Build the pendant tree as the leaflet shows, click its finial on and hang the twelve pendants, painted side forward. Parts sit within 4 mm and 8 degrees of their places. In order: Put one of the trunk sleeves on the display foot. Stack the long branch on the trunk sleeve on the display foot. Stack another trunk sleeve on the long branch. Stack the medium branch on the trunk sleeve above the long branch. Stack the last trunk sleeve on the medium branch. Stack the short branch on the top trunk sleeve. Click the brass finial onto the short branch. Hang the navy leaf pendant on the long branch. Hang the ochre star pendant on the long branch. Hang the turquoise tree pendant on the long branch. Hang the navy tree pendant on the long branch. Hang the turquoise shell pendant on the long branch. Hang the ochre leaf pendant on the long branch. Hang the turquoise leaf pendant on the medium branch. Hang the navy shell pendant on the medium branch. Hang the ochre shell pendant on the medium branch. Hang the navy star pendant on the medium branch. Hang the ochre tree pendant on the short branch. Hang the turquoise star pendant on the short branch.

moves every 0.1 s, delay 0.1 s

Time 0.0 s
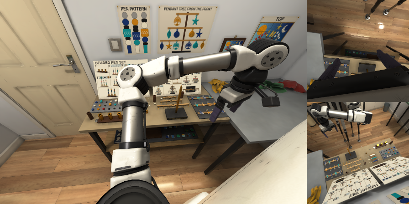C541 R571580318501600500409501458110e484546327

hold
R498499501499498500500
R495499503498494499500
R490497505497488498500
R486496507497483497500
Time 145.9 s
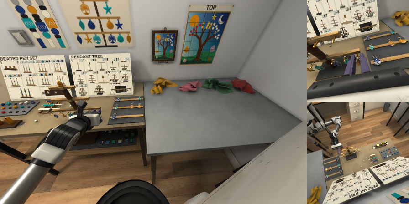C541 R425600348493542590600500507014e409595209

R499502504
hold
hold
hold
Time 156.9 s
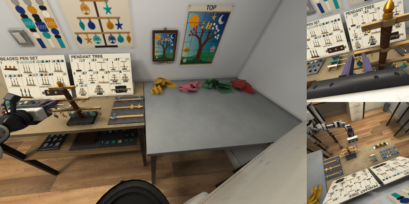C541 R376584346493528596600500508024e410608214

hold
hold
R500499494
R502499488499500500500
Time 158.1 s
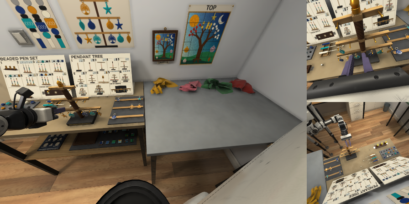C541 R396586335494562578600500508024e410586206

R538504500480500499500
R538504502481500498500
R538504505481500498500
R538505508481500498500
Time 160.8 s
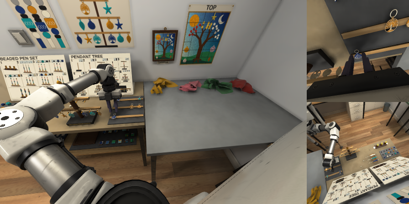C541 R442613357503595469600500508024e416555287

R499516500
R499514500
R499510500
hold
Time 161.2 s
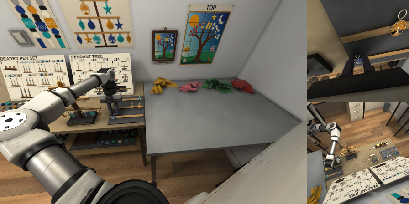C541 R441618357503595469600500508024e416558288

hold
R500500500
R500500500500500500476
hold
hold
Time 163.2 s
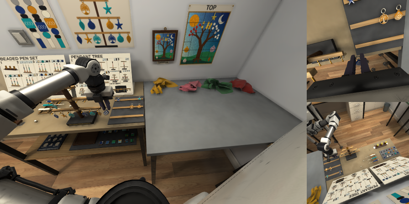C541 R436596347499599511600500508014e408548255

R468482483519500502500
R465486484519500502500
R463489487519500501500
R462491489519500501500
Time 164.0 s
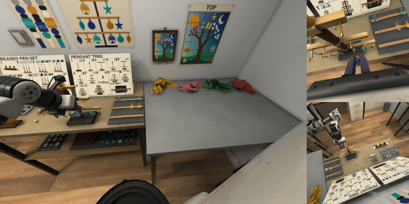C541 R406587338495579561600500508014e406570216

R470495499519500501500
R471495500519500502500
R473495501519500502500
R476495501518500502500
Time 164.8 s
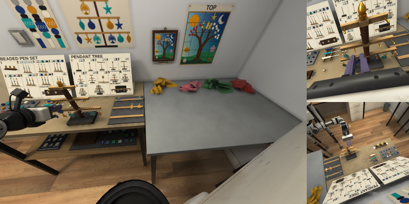C541 R387583338493544589600500507014e411598207

hold
R499500500501500500500
hold
hold
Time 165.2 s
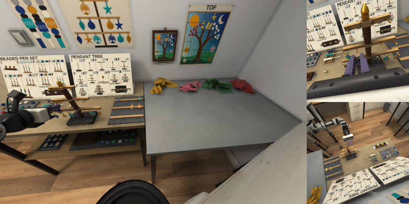C541 R387583338493542590600500507014e411599207

hold
R500500503
R500500507
R499500511500499500500
R499500514
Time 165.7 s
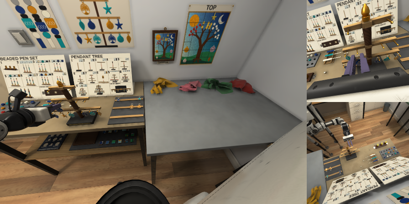C541 R386583341493542590600500508014e410598209

R499500514
R498500513
R499501509
R500502504
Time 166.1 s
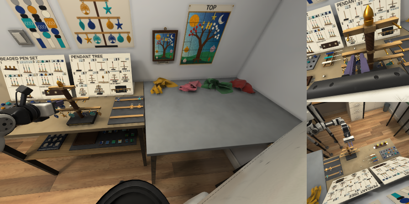C541 R386583346493542590600500508014e408597213

R500502501
hold
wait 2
R500500500500500500510
hold
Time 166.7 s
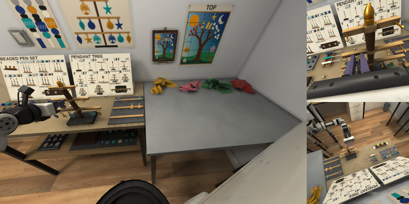C541 R386584346493542590600500508014e408597213

hold
hold
hold
hold
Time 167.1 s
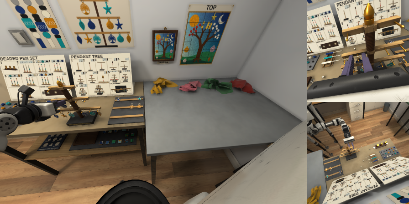C541 R386584346493542590600500508024e408597213

hold
hold
hold
hold
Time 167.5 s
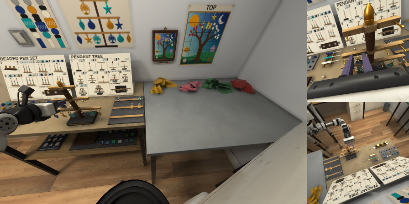C541 R386584346493542590600500508024e408597213

hold
hold
hold
R501499494
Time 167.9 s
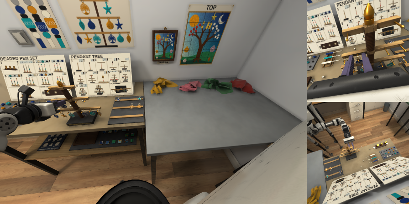C541 R386584346493542590600500508024e408597213

R503499488499500500500
R511500482496500499500
R522503481491500499500
R534505485486500499500
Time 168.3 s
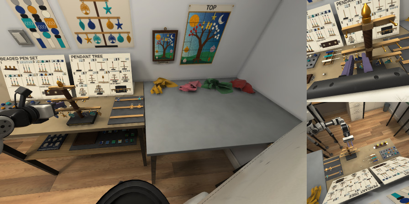C541 R388584342493544589600500508024e409597210

R542507491482500499500
R546509497481500498500
R546509501481501498500
R547510506480501498500
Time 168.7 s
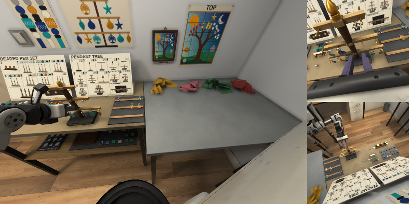C541 R407587338494566575600500508024e408579210

R547510511480500498500
R547511516481500498500
R546511519481500498500
R545511523481500499500
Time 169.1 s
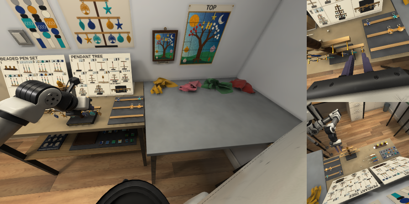C541 R426591343496584554600500508024e405561229

R544512525481500499500
R543513527482500498500
R542514528482500498500e511487574
R540515530482500498500e512505577
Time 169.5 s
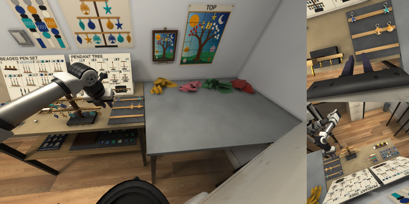C541 R445596353497596529600500508024e408550259

R539516531482500498500e518510577
R538517531481500498500e526507573
R537516530481501499500e533504569
R535517529482501499500e536508563
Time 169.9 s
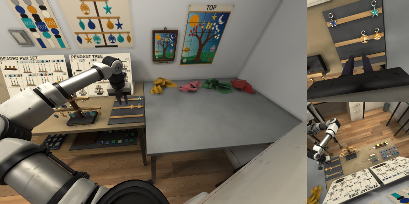C541 R461603366500600502600500508024e419553290

R532517527482500499500e540507557
R527516524484500499500e539508548
R522512520487500499500
R515509514491500499500
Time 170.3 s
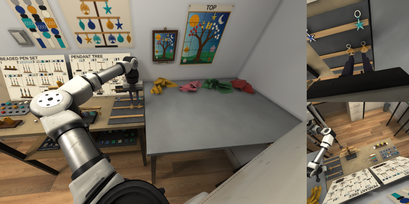C541 R474610376501597477600500507024e435557310

R510506508494500499500
hold
hold
R500500501
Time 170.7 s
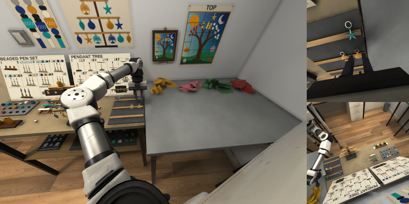C541 R478612379502595469600500508024e439559315

R500500501
hold
hold
hold
R500504500
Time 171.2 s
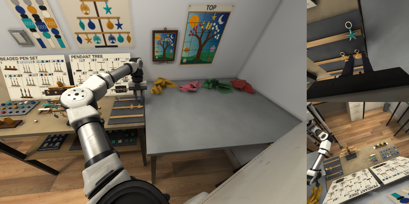C541 R478612379502595469600500508024e439559315

R500508500
R499514500
R499517500500499500500
R499515500
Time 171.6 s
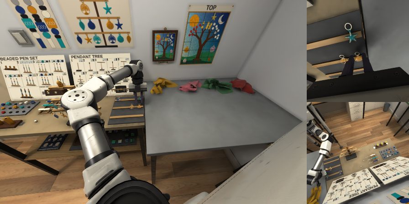C541 R477617379503595469600500508024e438562315

R499510500
R500505500
hold
R500501500499500500476
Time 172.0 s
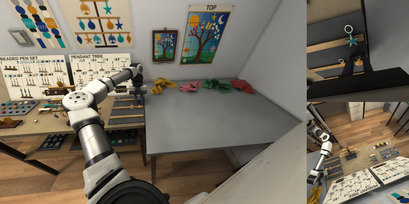C541 R477620379503595470600500508024e438563315

hold
R500501500500500500500
hold
hold
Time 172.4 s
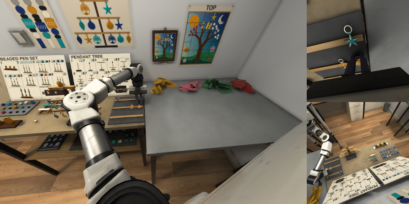C541 R477620379503595469600500508014e438563315

hold
R500494500
R499487499501500500500
R494480495506500501500
R488477489511500501500
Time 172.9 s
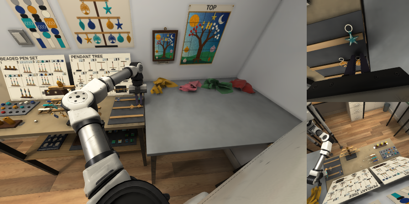C541 R477616379503595470600500508014e436560313

R481478483516500501500
R476480479518500501500
R471482474518500502500
R468482471518500502500
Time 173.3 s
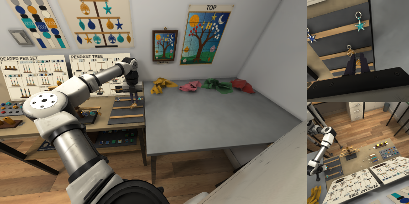C541 R468607372501600494600500508014e422552294

R465484470518500501500
R464485471518500501500
R463486471518500501500
R461486471518501502500
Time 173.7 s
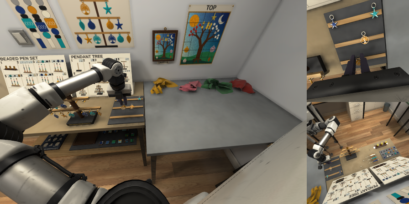C541 R454601360498598521600500508014e409550265

R460486472518500502500e484519428
R460486474519500501500
R462487477519500501500
R463487480519500502500
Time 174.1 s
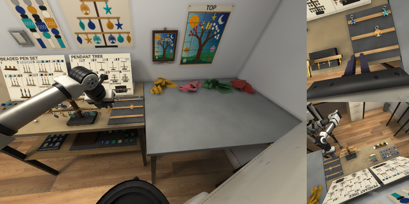C541 R439595350497590543600500508014e405557242

R465488484519500502500
R466488486519500502500
R468489489519500501500
R470489492519501501500
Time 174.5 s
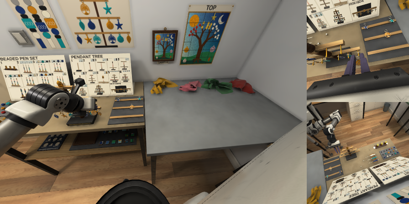C541 R422589342494572569600500508014e406575215

R472490496518501502500
R475490498518500502500
R480491499515499501500
R484493499512500501500
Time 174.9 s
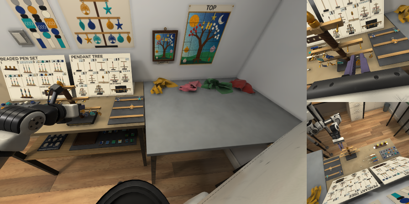C541 R411585340494552585600500507014e410591206

R489495500508500501500
R494497500506500500500
R498499500
R499500500
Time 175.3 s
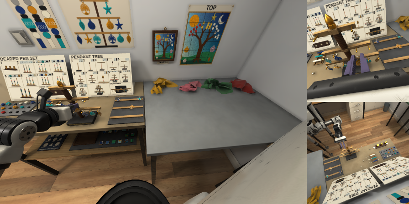C541 R407583340493542590600499507014e412597205

hold
hold
hold
R500499503
R500499507
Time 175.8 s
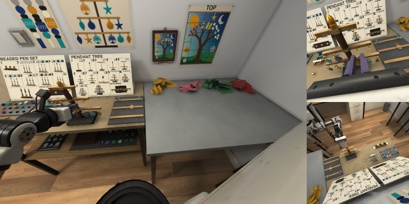C541 R406583340494542590600499507014e412597205

R500498511
R499499513500499500500
R498499514
R499500513
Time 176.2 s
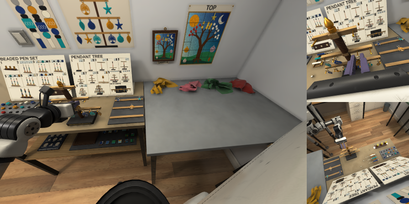C541 R406583344493542590600499508014e410595208

R499502508
R500502504
hold
hold
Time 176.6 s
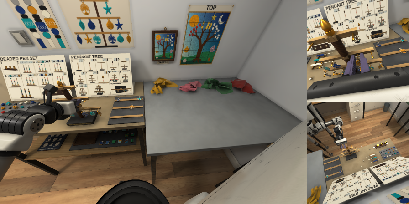C541 R406583348493542590600499508014e408595212

R500501500
hold
R500500500500500500510
hold
hold
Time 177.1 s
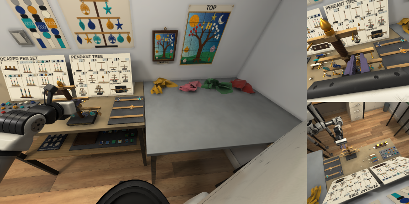C541 R406583348493542590600499508014e408595212

hold
hold
hold
hold
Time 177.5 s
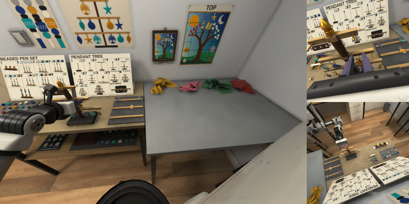C541 R406583348493542590600499508024e408595212

hold
hold
R500500494
R503498488499500500500
R511492485496500500500
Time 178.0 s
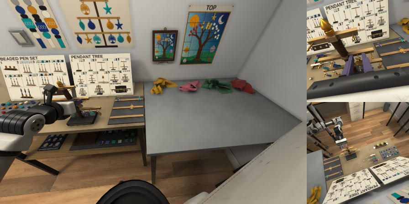C541 R406583346493542590600499508024e409595210

R521487488492500500500
R532483497487500499500
R540483508483500498500
R540492521481500498500
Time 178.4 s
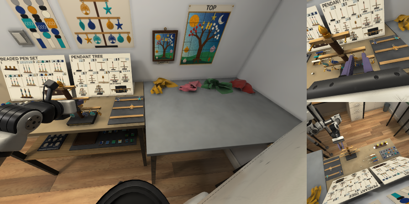C541 R416578343493554584600500508024e407578214

R535504530481500499500
R527516537482501499500
R520523541482500498500
R514528542482500498500
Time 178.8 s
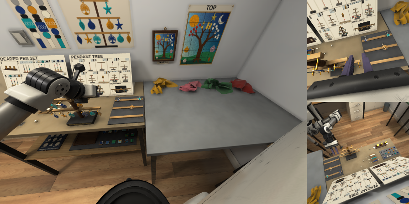C541 R430580356495575566600500508024e404560239

R511530541483500499500
R509531539483500499500
R507531538482500499500
R506530537482500499500
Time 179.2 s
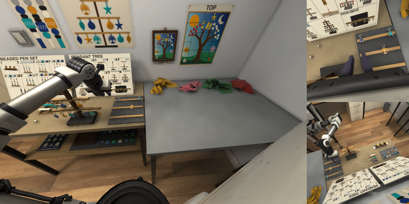C541 R434591371496588548600500508024e406556259

R505529536482500498500
R504528535482500498500
R504527533482500499500
R504523528484500499500
